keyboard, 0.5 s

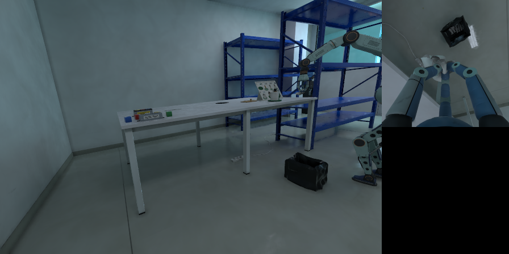R 1072 71 1570, 1 100 -1, -53 0 -85, 2, tips 0 -9 149, 7 5 147, -8 4 148. Base. Camera 947, -2 22 98, 100 7 0

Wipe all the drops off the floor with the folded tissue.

> x2 thumb 0 -5 3 index 5 3 4 middle -6 3 4 B -21 -2 0.2
